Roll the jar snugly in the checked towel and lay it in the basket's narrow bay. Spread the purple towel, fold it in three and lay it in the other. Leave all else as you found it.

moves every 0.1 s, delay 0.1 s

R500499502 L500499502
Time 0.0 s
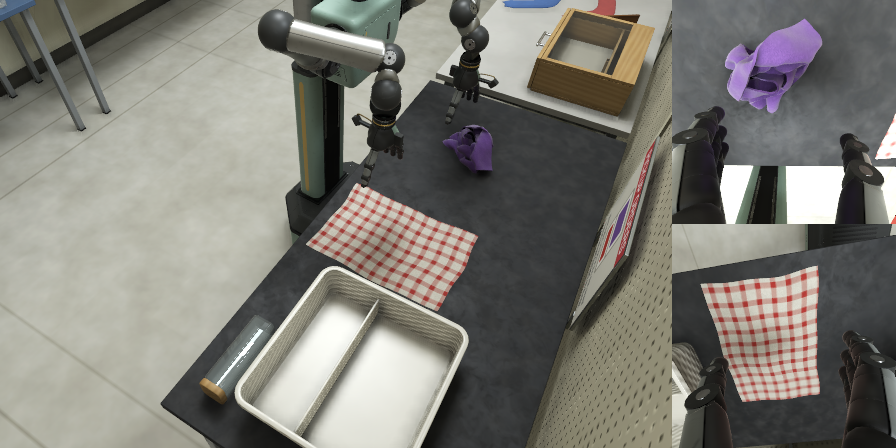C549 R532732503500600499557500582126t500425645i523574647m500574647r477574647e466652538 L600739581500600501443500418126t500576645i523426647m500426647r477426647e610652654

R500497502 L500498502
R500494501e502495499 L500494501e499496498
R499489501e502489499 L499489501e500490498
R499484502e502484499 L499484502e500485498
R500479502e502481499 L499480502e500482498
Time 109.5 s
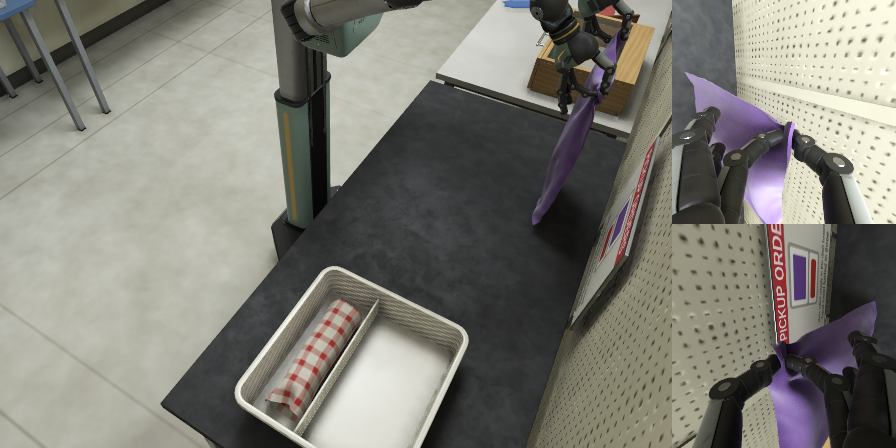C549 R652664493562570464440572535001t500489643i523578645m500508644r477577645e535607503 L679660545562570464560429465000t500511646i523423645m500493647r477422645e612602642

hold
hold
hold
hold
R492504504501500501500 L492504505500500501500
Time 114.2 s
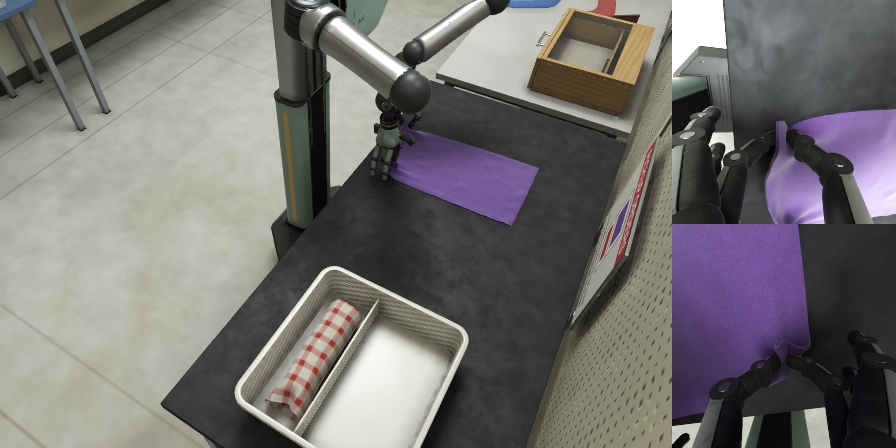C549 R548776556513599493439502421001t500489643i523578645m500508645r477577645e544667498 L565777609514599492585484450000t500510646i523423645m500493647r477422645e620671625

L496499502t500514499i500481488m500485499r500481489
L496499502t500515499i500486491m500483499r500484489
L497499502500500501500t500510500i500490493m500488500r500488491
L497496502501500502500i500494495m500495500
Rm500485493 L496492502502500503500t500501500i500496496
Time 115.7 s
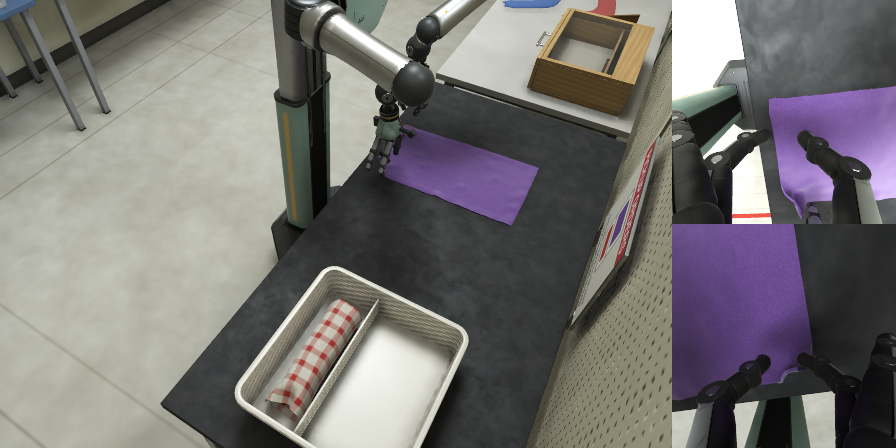C549 R547768557513599493439502421030t500475645i523599632m500523646r477601630e546661498 L566760608499600500575501434030t500525645i523398629m500477646r477398629e625654634

R494489503501499502500 L503497498499519500500e502491502
R494496503501498502500 L498500502500519500500
R493499503501498502500 L496502503500519500500
R492501503501498502500 L495504504500518500500
R492502504501498502500 L494505505500518500500
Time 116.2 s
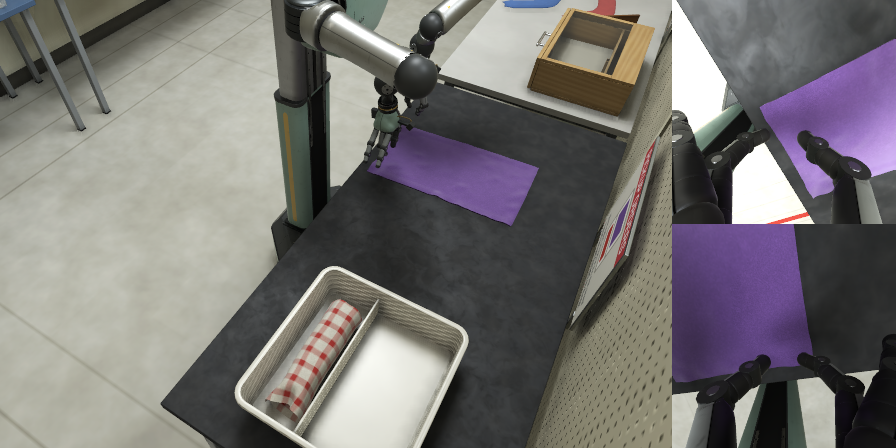C549 R544762558510599495442502419030t500475645i523603629m500523646r477602629e546657498 L567759608500600499547499412030t500525645i523398629m500477646r477398629e625650634

R493502504501499502500 L494505505500519501500
R493502503501499502500 L495504504501519501500
R493502503501498503500 L495504504501519500500
R492502503501498503500 L494504504500519500500
R493502503501498502500 L494504505500519501500
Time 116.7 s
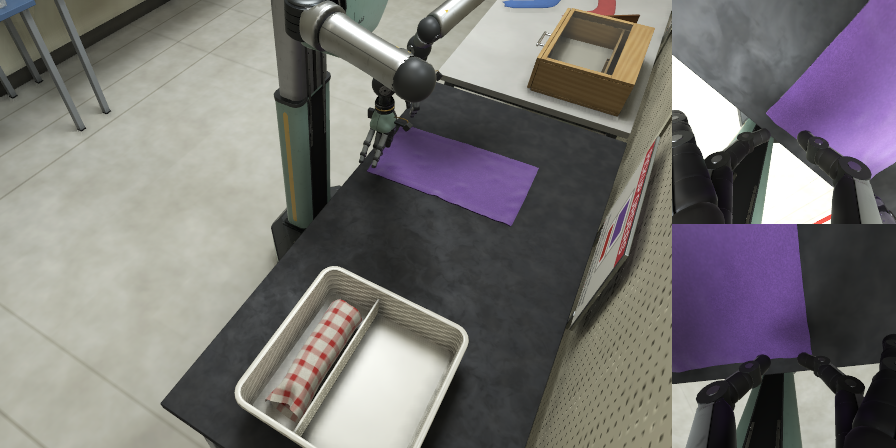C549 R541764560506600497444501417030t500475645i523603629m500523646r477602629e545659497 L565761610499600500513500401030t500525645i523398629m500477646r477398629e625653633

R492502504501498502500 L494504505500519501500
R492502504501498502500 L495504504500518501500
R492502504502498502500 L495504504500519501500
R493502503502498502500 L494505505501519500500e501514504
R493502503501498503500 L494505505501518500500e500517505
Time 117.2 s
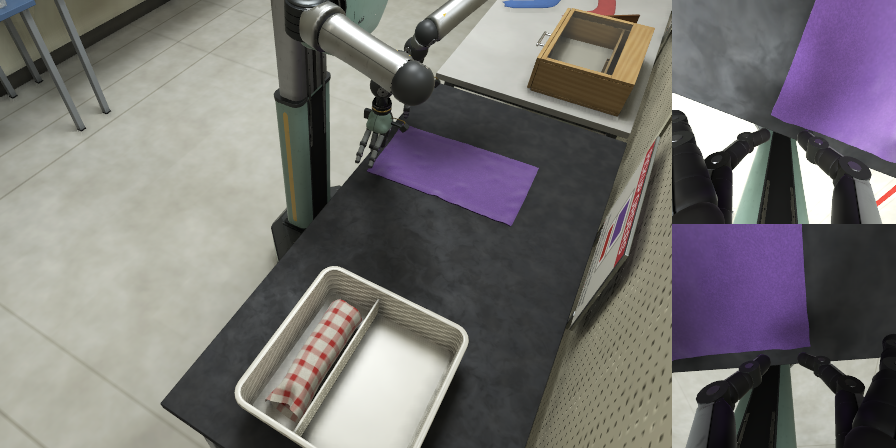C549 R537765561502600500447501415030t500475645i523603629m500523646r477602629e544661497 L562764612497600500477500403030t500525645i523398629m500477646r477398629e625656633

R493502503 L495504504500517501500e499508503
R494502503501499502500 L496503503500514501500e499503500
R496500502 L497501502500510500500
hold
L498500501
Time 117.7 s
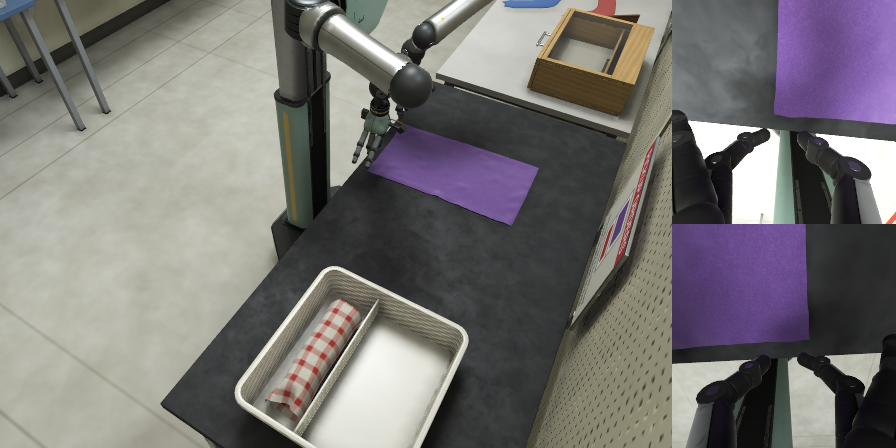C549 R534766562498600501449500414030t500475645i523603629m500523646r477602629e544663496 L560766614497600502450500413030t500525645i523398629m500477646r477398629e624661633

R499500501 L499500501500500500500
hold
hold
R499503500 L499503500
R499507499500499500500 L499507499499499499500
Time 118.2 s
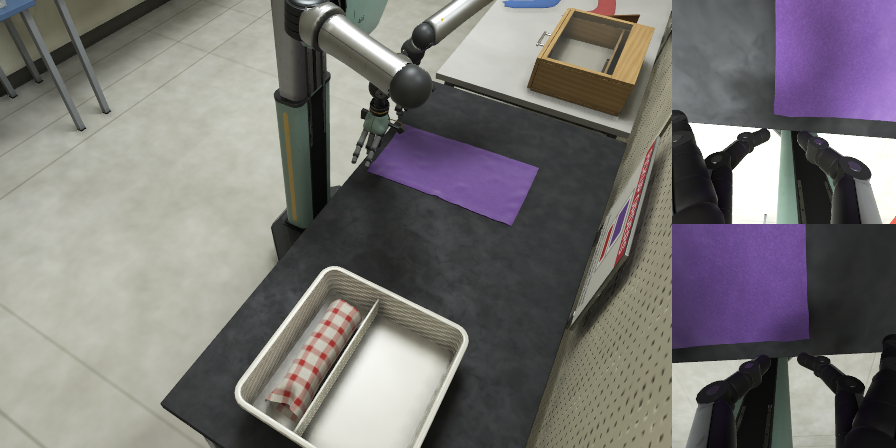C549 R534766562498600501449500414030t500475645i523603629m500523646r477602629e544663496 L560766614497600502449500414030t500525645i523398629m500477646r477398629e624661633

R498513498500499499500 L498514497
R498518496499499499500 L498520495499499498500e497523502
R498520496499498499500 L498522495499498498500e496529507
R498519497e490517496 L499521496e495525507
R498515498500499499500e486518493 L499517497499499499500
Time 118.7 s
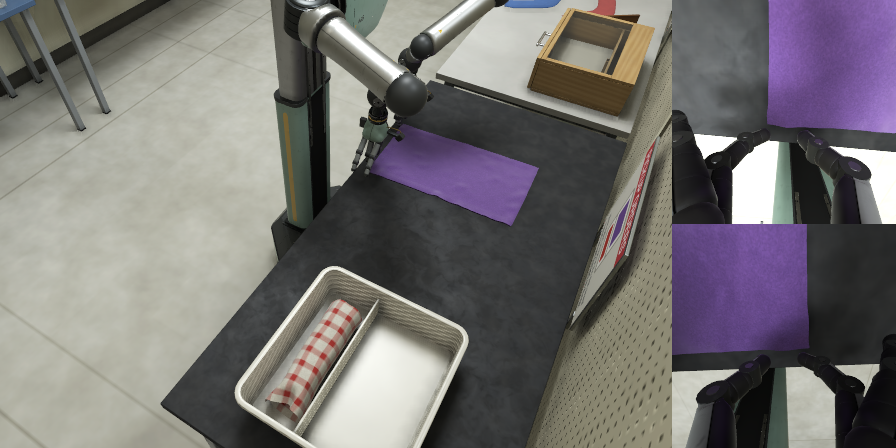C549 R533774561499600500451500413030t500475645i523603629m500523646r477602629e541669495 L560774612499600501451500413030t500525645i523398629m500477646r477398629e623670634

R499509499e488514495 L499510498499499499500
R499504499e493507498 L499504500
hold
hold
R499499501
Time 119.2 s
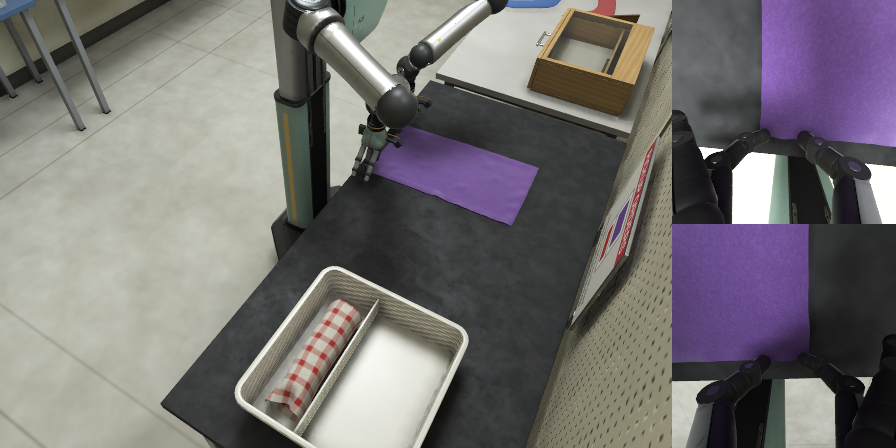C549 R533779560500600500452500412030t500475645i523603629m500523646r477602629e537675493 L560780610500600500452500412030t500524645i523398629m500477646r477398629e622675634

hold
L499500500
R499501501 L499501500m500501501
R499502501
hold
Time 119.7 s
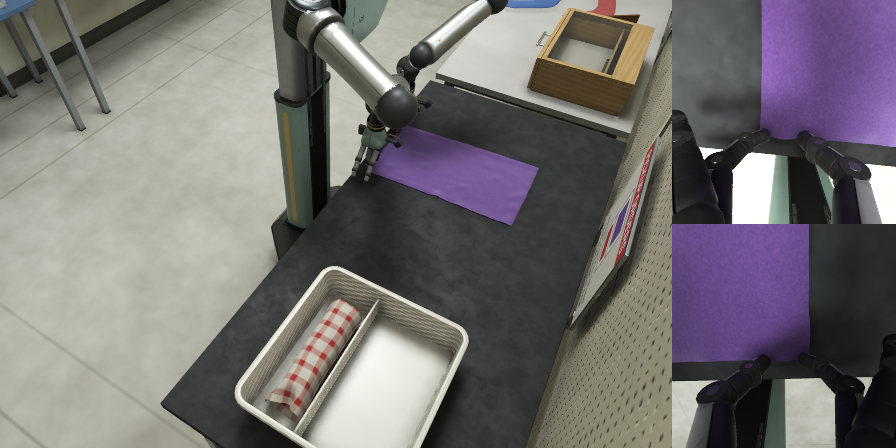C549 R533779560500600500452500412030t500475645i523603629m500523646r477602629e537675493 L560780610500600500452500412030t500524645i523398629m500477647r477398629e622675634

R500501501 L499501500
R500502500 Lt500501501
R499501500
hold
R499499501
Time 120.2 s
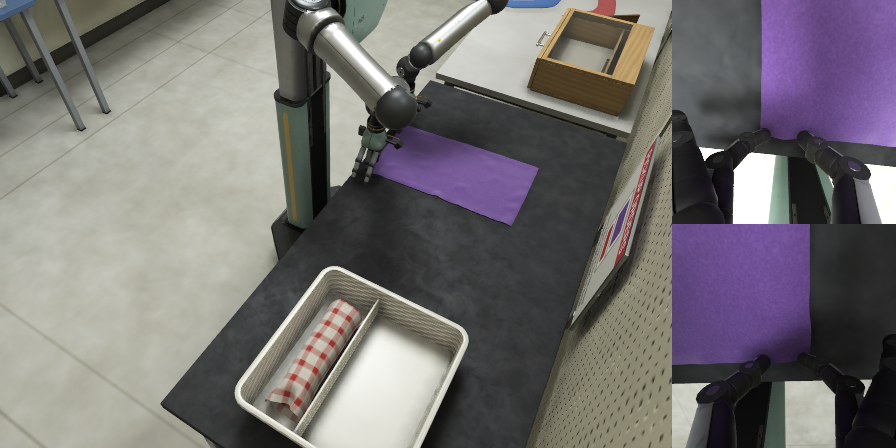C549 R533780560500600500452500412030t500475645i523603629m500523646r477602629e537675493 L560780610500600500452500412029t500524645i523398629m500477647r477398629e622675634

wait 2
R500500501 Lm500500499
R499501501 Lt500502500
R499502501
R499502500
R499502500 L499501501
Lm500499501
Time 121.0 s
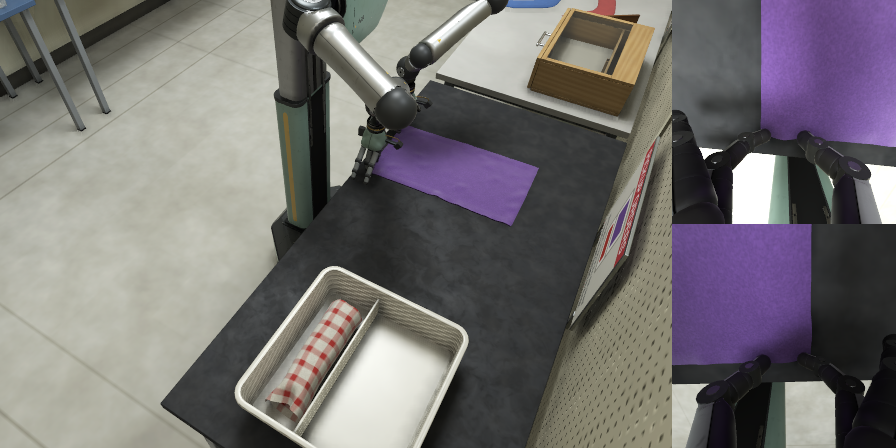C549 R533781560500600500452500412030t500475645i523603629m500523646r477602629e536676493 L560780610500600500452500412029t500524645i523398629m500477646r477398629e622675634

Rm500500501
Rt500502500i500499501m500497500
Rt500505499i500496503m500492498r500499502
Rt500508498i500494505m500488497r500496504
Rt500508498i500494505m500489497r500494505 L499501500t500500501m500501501
R500501501t500509498i500494505m500489497r500494505 L499501499t500498500m500503500
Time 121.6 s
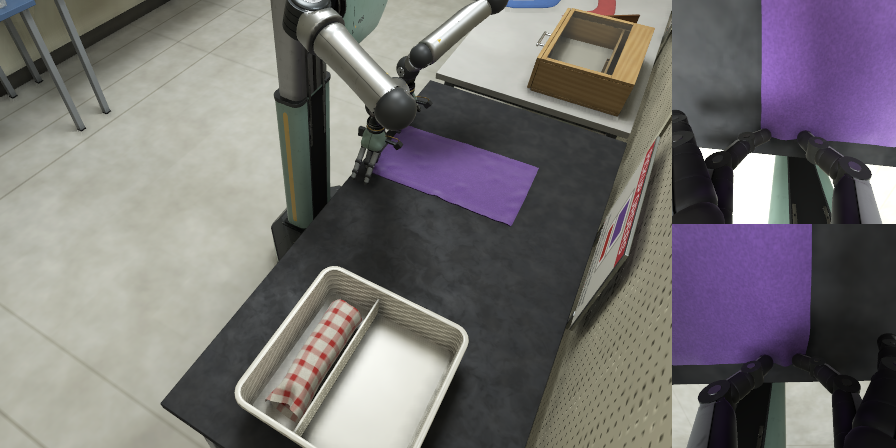C549 R533781560500600501452500412018t500480644i523599632m500515644r477601631e536676493 L560780610500600500452500412029t500524645i523398629m500478646r477398629e622675635

R501501502t500508498i500494505m500492497r500494505 L498501498t500494498i500502502m500509497r500502502
R501501502t500508498i500493505m500493498r500494505 L498502498t500489497i500505505m500516495r500506505
R501501502t500507499i500493504m500495499r500493505 L498501498t500489497i500508506m500515495r500508507
R501501503t500507499i500493504m500495499r500493504 L498501498i500507506r500507506
R500501503i500493504r500494504 L498501499t500491498i500506505m500507498r500506505
